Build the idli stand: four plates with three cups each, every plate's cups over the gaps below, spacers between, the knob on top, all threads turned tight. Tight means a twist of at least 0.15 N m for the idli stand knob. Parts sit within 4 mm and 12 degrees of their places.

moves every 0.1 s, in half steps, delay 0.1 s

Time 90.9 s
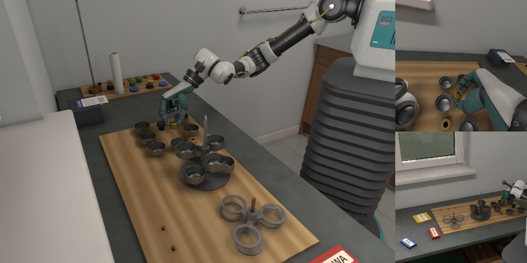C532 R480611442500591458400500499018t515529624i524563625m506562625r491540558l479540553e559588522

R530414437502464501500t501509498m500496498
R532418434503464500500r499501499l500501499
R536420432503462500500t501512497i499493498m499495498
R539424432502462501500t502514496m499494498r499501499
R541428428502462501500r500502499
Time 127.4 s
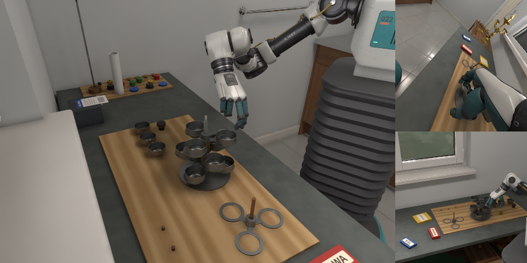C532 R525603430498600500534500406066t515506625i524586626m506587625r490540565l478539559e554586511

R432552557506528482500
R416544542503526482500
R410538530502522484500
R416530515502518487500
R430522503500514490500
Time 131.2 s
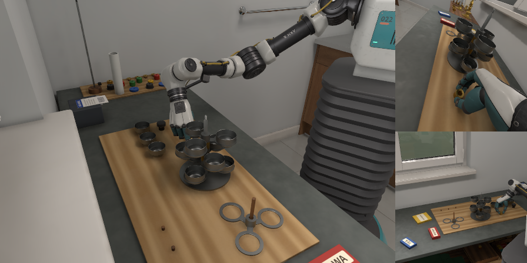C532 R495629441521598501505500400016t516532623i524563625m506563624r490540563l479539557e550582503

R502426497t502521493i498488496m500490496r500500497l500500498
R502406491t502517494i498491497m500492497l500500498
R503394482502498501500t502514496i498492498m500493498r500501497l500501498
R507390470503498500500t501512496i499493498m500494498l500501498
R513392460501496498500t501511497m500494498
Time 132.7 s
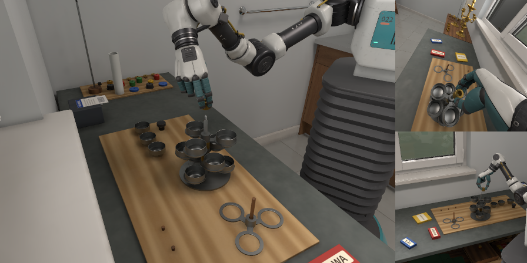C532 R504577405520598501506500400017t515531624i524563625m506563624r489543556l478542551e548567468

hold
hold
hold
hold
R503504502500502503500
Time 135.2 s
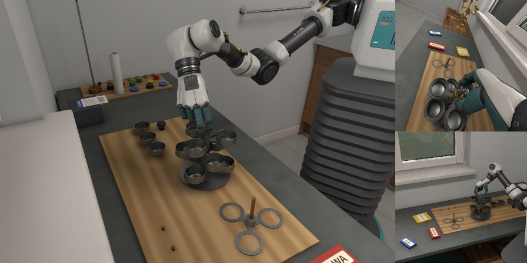C532 R504593403518598501505500400022t515528624i524566625m506565624r489543556l478542551e552574469

R499442494502502501500t500492500i500508500m500508501r500499503l501498505
R499434484503506502500r500498507l500499504
R500436463503510502500r500500504l500499503
R506448442505514504500r500500504l500500502
R512468424505520504500r500500502
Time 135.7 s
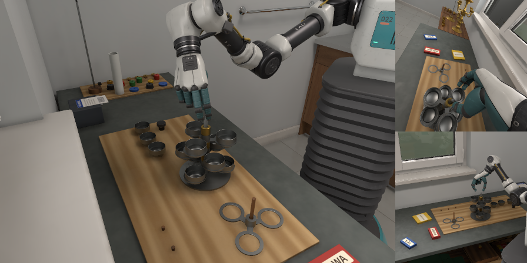C532 R503579397517599502499502400040t515520624i524575625m506574625r490541562l478539556e551567462

R518486413504526505500r500500502l501500502
R526512409504532505500r500500502
R533534412502534504500l500500502
R542558421500534503500r500499501l500500502
R543574432497534500500
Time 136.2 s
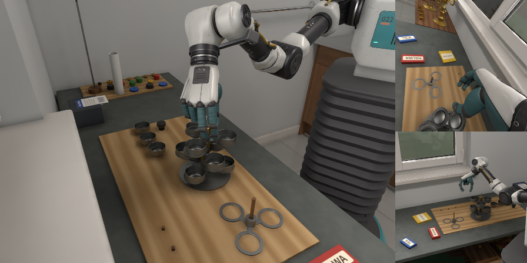C532 R508581375515599502473506404040t515519624i524575625m506574625r490541565l478539559e561561445

R546586445496532499500
R548590456494530498500
R550594463494526498500
R550590470493522500500
R548582476493520500500
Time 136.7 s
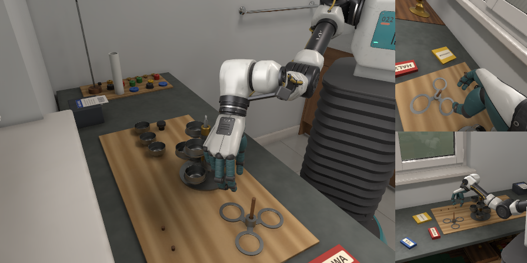C532 R520605361516599494449503414040t515519624i524575625m506574625r490540566l478539560e576575441

R542568481494516498500
R534548485495510496500
R527532490497506498500
R516514495
R508502499500502500500
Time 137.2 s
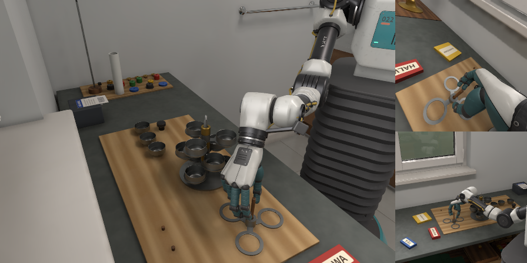C532 R529620357517598488440500420040t515519624i524575625m506574625r490540566l478539560e586585442

hold
hold
hold
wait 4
R502516501
R502534501499500502500
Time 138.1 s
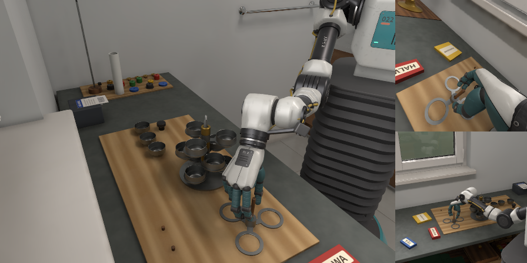C532 R529620356517598487439500421040t515519624i524575625m506574625r490540566l478539560e587585442

R502540501
R503532500
R504518501
R503504502
hold
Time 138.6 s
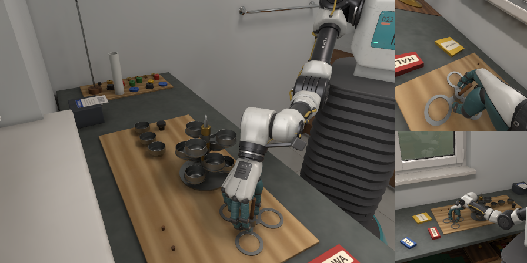C532 R529629356516598487439500421040t515519624i524575625m506574625r490540566l478539560e588586443

hold
Rt500505501i500494500m501494500
Rt500511501i500488500m501488500
R503496500t500511500i500488500m500488500
Rt500503499i499498499m500498499
Rt501508498i499497499m500497499r500500499l501500498
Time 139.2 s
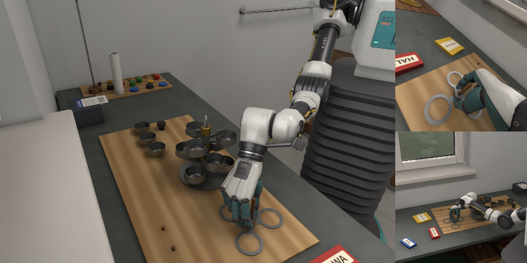C532 R529629357516598487439500421020t515528625i524563626m506563625r490540566l478539560e588586443

Rt501514496i499495498m500495497r500500497
R503492500t502516496i499493499m499494498l501500497
R503476500t502516495i499494498m499495498r500500497
R503454500t502517495i499493498m500494498r500500497l501500497
R501432498t502518494i499491497m500493497
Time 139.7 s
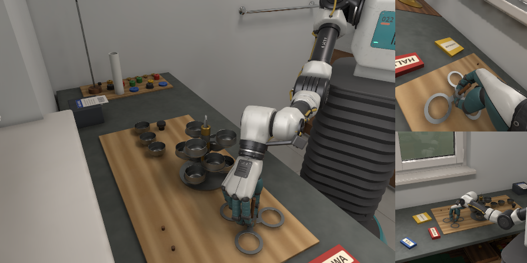C532 R529627357516598487439500421017t515530624i523563625m506562624r490540562l479539557e588586443

R501418498r500500497l500500498
R503416500t502520493i499490497m500492497l500500498
R503422500r500501497l500501498
R502440501l500501498
R500452507500498500500
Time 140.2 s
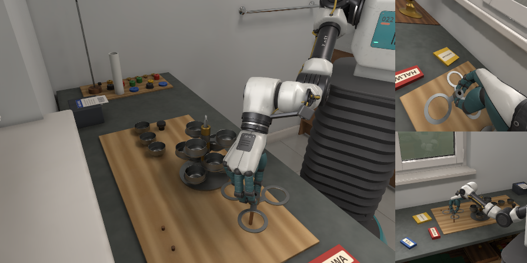C532 R529609357516598487439500421016t515531624i524563625m506562625r490540558l479540553e587583441

R492450521500494500500
R485444536500488500500i498489497m499491496r500501499l500501499
R478434549501480498500
R473426560503472500500
R464422568503464500500t503519494r500501499l500501499
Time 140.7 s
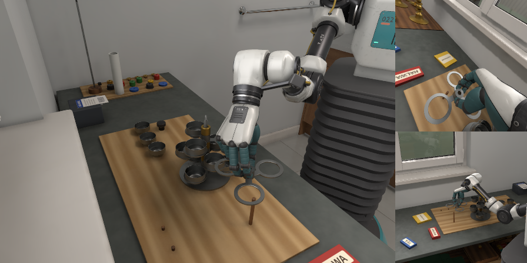C532 R525595365518598490448500414016t515531624i524563625m506561624r490542557l478541551e581581442

R459428572502462501500
R452434574500462500500
R450440580500462500500
R450452583499462502500
R453464582499464502500
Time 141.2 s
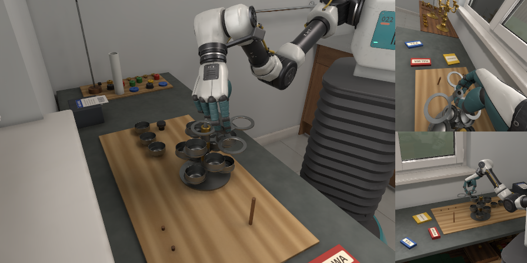C532 R513579385519598497480501402016t515531624i524563625m506561624r490542556l478542551e562572452

R462478574499468502500
R473490562500472500500
R484502545500478500500t502519494i497488496m500492497r499501500
R491508528500484500500
R496506515
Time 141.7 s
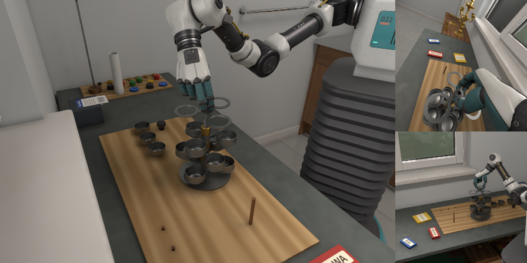C532 R504577401519598501506500400016t515531624i524563625m506561625r490543556l478542551e550566463

hold
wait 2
Rt501518494m500493497
hold
R503498502495494504500
R503504502491490506500
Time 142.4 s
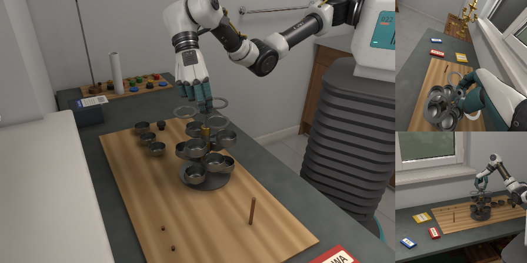C532 R504578402519598501508500400016t515531624i523563625m506561625r490543556l478542551e549566465

R502510504492492504500
R503514502494496501500
R504518501
R504520501
R503520502
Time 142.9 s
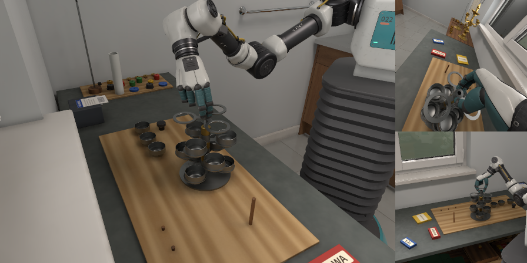C532 R503582402517599497513495401016t515531624i523563625m506561625r490543556l478542551e549569468

R503520502499500502500
R503520500
R503516500
Rt500518494
hold
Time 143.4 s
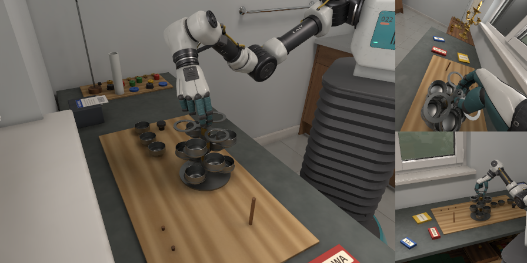C532 R503588403516599496514494401016t515531624i523563625m506561625r490543556l478542551e550572469

hold
Rt500509498i499494498m500497499
Rt501500500i500501500m500499500
R504494501t501498500i500502500m500502500
R504492501t500496500i500504500m500504500
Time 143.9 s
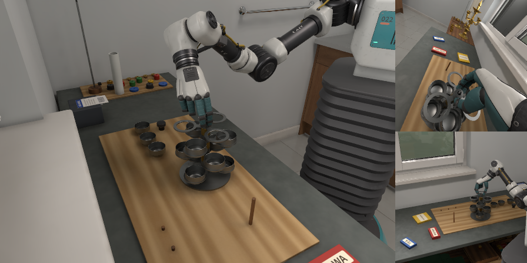C532 R503588402516599496514494401018t515530624i523564626m506561625r490543556l478542551e550572469

R503482502t500490500i500510500m500512500r500499502l500499501
R502474501t500478500i500521500m500522500r500500504l501497503
R490474500502502501500m500521500r500499504l501498506
R476480502500506503500r501497504l501499503
R457482508499514504500t500496500r500498504l500500502
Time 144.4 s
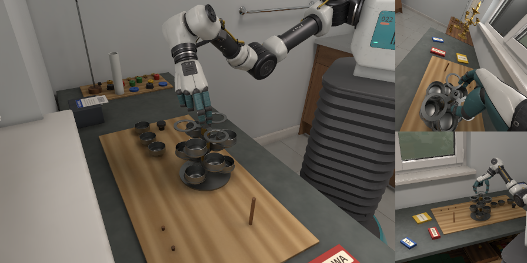C532 R502584402516599497512495401061t515509624i523585626m506584625r490542560l478540555e550569468

R443484520501522506500r500499505l500500502
R431492536500528507500
R428504549500532507500
R431524558500534507500r500500501l501500502
R438544559501534508500
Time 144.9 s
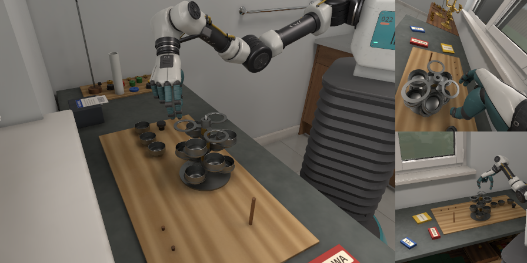C532 R484584410510599493490494401065t515507625i523587625m506587625r490540565l478540557e546564471

R449564554504534508500
R458574549507532508500l500500501
R468582543507528508500
R475584534508524506500
R479578524506518505500
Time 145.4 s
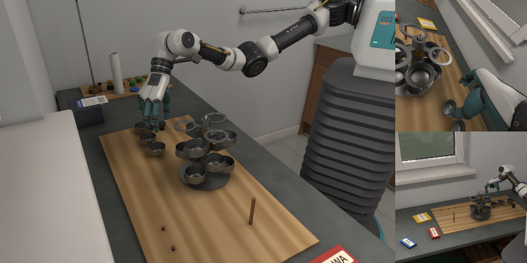C532 R471603424502600496462497407065t515507625i523587625m506587625r490540566l478539559e546573482

R482564517505512504500
R488548513503506502500
R493534510503504502500
R498516506
hold
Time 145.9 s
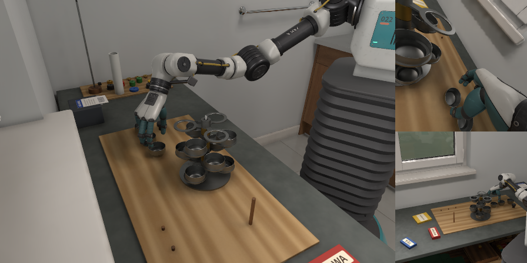C532 R466618428500600500454500411065t515507625i523587625m506587625r490540566l478539559e548576482

hold
hold
hold
R502512501
R502528501
R503534500
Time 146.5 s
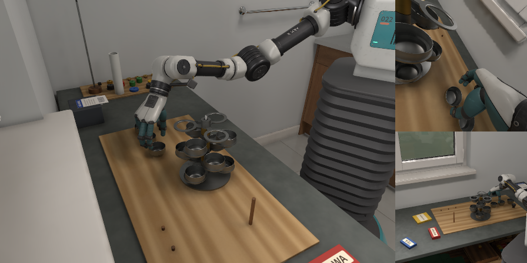C532 R466621428500600500454500411065t515507625i523587625m506587625r490540566l478539559e548576482

R503528500
R504516501
hold
R504496501
hold
Rt500505500i500495500m501494501
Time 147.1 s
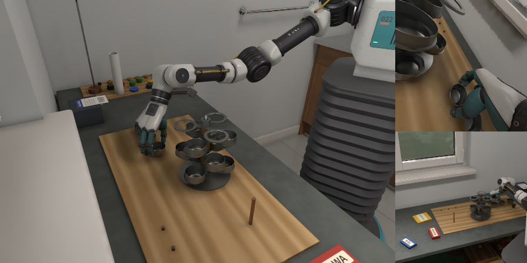C532 R466626428500600500454500411065t515507625i523587625m506587625r490540566l478539559e549577481

Rt500503500i500499500m501498500
Rt500515499i500493500m500493499r500500498l501500499
Rt500504500m500495500r500500501l501500500
Rt500504500r500500501
Rt500505500m500498500r500500501
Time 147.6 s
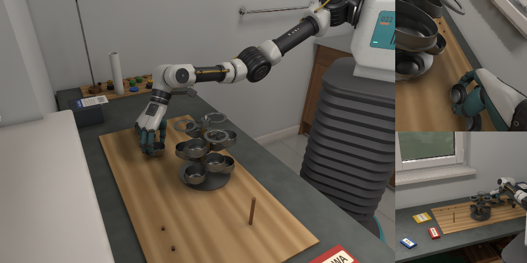C532 R466626428500600500454500411051t515515624i523581626m506580625r490540566l479539559e549576481

Rt501521496i500492499m500493498r500500497l500500498
Rt503534491i499485497m499487496
R503492502i499484497m499485496r500500497l500500497
R506478502t502529492i498483497r500500497
R506458502t502525494i499486498m500487497r500500497l501501498
R510436503500502500500t501521496i499488499m500489498r500500497l501501498
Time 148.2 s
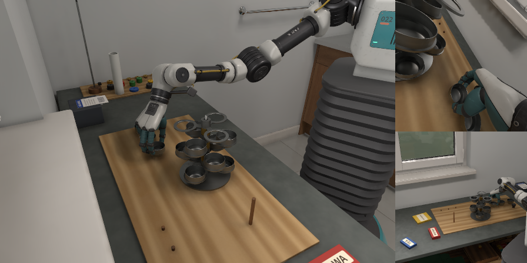C532 R466625428500600500454500411047t515518624i524580625m506580625r490540563l479540556e549577481

R516416502500504500500t501516497i499490499m501491498r500500497l500501498
R522406497500508500500t501512498i499492499m501493499l500500498
R527400488500512500500t501510498i499494499m500494499r500501497l500500498
R532400477500518500500t501509499i499495500m500495500l500501498
R537404468500520500500t501512498i499494499m500494499l500501498
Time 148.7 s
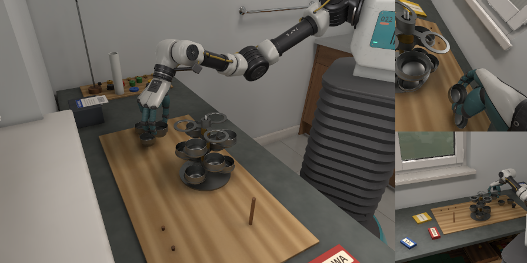C532 R470604427499600500449500414048t515516624i524580625m507579625r490540559l479541553e548577485

R541412458500520500500t501516497i499492499m500492498r500501499
R543420450500520500500t501518497i499491499
R546436442498520499500r499501499
R548454439498518499500t501518497r499501499
R549476444500514500500
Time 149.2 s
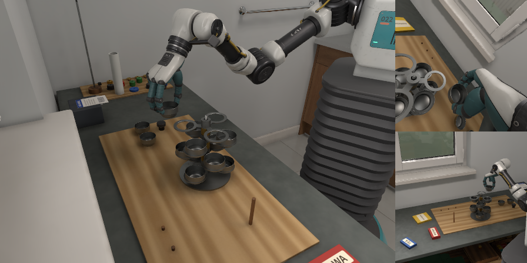C532 R480583415500600500434500425048t515516624i524580625m506579625r490542557l478542551e551576473

R546494452500512500500r500501499
R538506463500508500500
R528510476500506500500
R516506489
hold
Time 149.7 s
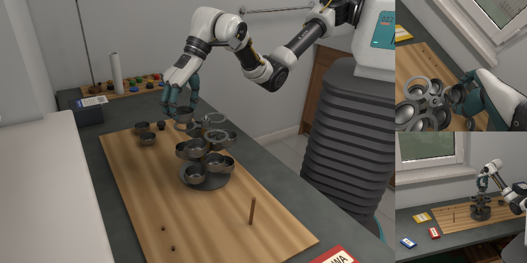C532 R490582404500600500427500432048t516517624i524580625m506579625r490543556l478542551e559579462

hold
R502506501
R503516500
R503518500
R504514498
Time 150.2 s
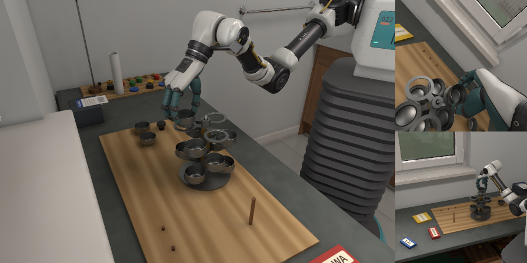C532 R490585403500600500427500432048t516517624i524580625m506579625r490543556l478542551e560580462

R504510498
R504508498
hold
hold
hold
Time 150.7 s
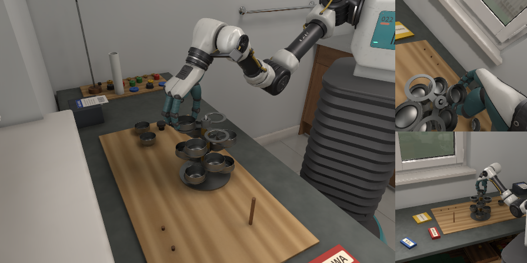C532 R491588403500600500427500432048t516517624i524580625m506579625r490543556l478542551e561581462

Rt500509499i499496500m500496499
Rt499500500i500499500m500499500
R503494500t500498500i500502500m500502500
R502490501t500496500i500504500m500504500
R502480501t500492500i500508500m500508500r500499502l500499501
R502474504t500492500i500506500r500498506l501497503
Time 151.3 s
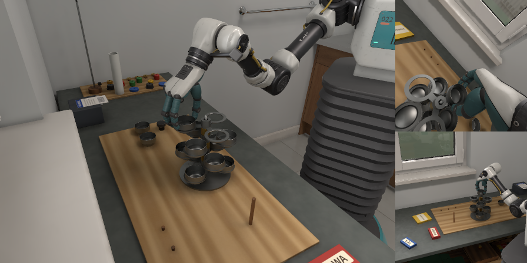C532 R491588403500600500427500432053t515514624i524582625m506582625r490543556l478542551e561581462

R494476515500502500500t500495500i500502500m500503500r500499504l501498505
R483482532500504500500r500499503
R470494553500512500500r500499505l500500502
R462506567500520500500l500500502
R456518579500528500500r500500504
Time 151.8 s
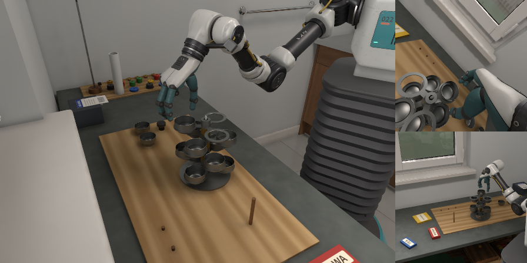C532 R487584409500600500424500435066t515507624i524587625m506587625r490540562l479539556e557579466

R452528584500532500500l500500502
R450538583502534501500
R449544582502536501500l500500502
R448546579502536501500
R447548578500536500500l501500501
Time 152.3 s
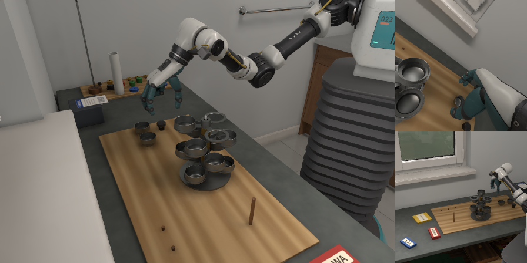C532 R473593430500600500409500459066t515507624i524587625m506587625r490540566l478539559e553582482

R446552575500536500500
R449552572502538501500
R450552567500538503500
R453550562499534502500
R460546557500530500500
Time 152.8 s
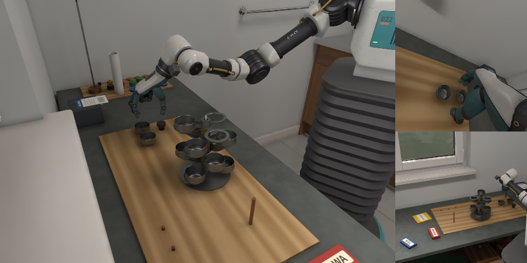C532 R458608450500600500400500492066t515507624i524587625m506587625r490540566l479539559e551582490

R467536548500524500500
R476528535502516501500
R484518525500510503500
R495508514
R501498506
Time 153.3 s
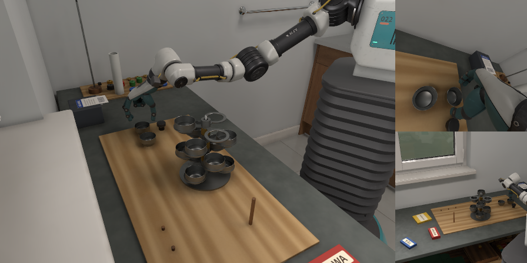C532 R449618461500600500401500512065t515507624i524587625m506587625r490540566l479539559e549579488

hold
hold
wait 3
R506496499
hold
hold
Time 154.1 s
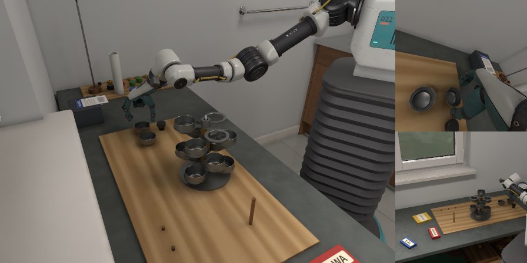C532 R449618461500600500401500512065t515507624i524587625m506587625r490540566l479539559e549579489

hold
R504512501
R504528501
R504534501
R503528502
R503516502
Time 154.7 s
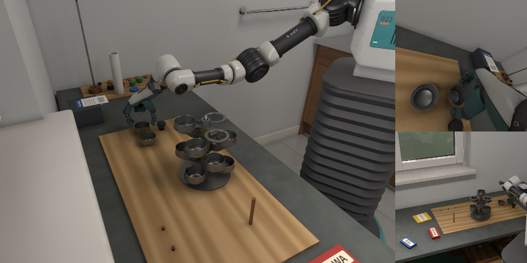C532 R449624461500600500401500512065t515507624i524587625m506587625r490540566l479539559e550580488

R503502500
hold
hold
Rt500505500i500494500m500494500
Ri500490500m500490500
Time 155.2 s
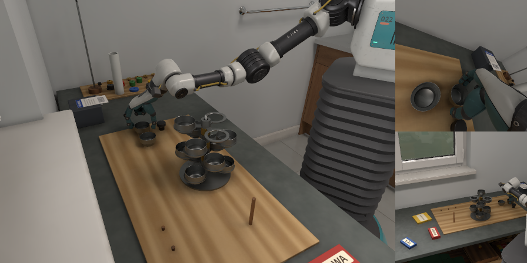C532 R449626461500600500401500512065t515507624i524587625m506587625r490540566l479539559e550580487

Rt500505500i500495500m500495500
Rt500504500i500495500m500495500
Rt500504500
Rt500504500
Rt500507500i500497500m500498500
Rt501520497i499491499m500492498r500500497l500500498
R504494501t502531493i499485497m500486496
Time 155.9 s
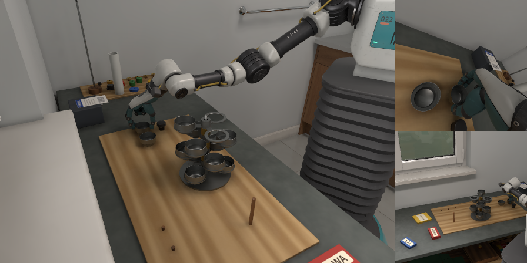C532 R449626461500600500401500512050t515513625i524578626m506578625r490540566l479539559e550580487

R504484501t502528494i499486497r500500497l501500497
R507472498t502524495r500500497
R514460488500500500500t502519497i498489499m499489498r500500497l501501497
R522454477t502515498i499491499m499491499r500500497
R533442462500496500500t501512498i499493499m500493499r500500497l500500498
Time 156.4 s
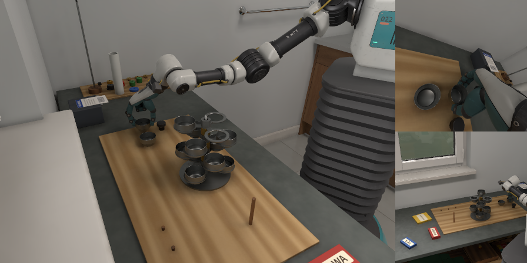C532 R451621460500600500401500512048t515515624i524577626m506577625r490540561l479540555e550580488

R542432451500494500500t500509499i499494499m500495499r500501497l500500498
R546428445500494497500t500507499i499496499m500496499
R550426443500494497500m500497499l500501499
R554426441498494499500t500509500m500496499r499502500
R559428442500494500500t501512499i500494500m500495499r499502499l500501499
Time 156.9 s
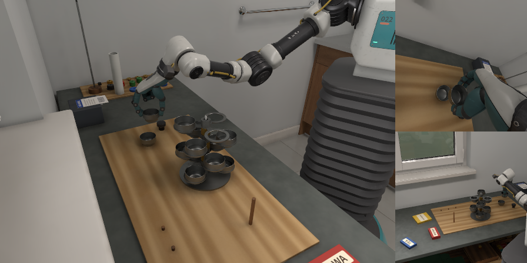C532 R462604446501600500400501507049t515513624i524577625m506577625r490541558l479540552e552582485

R562434444501494498500t501516498i499492499m500493498l500501499
R566434445
R571440446500496497500t501514498r500500499
R575444446498494499500t500513498i499493499
R582452451500494500500m500494499
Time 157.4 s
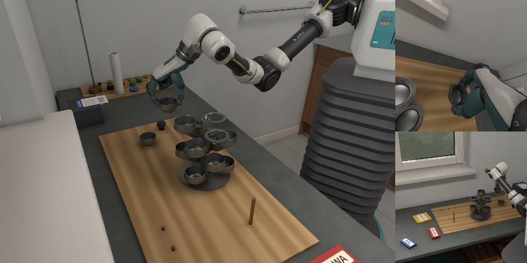C532 R479588431501600499400501503048t515513624i523576625m506577625r490543557l478541552e556582473

R586460452500494500500t500512499i500494499m500495499r500501499l500500499
R592474454500494500500
R591486458502494501500t501512499
R582498464502494501500
R570504470
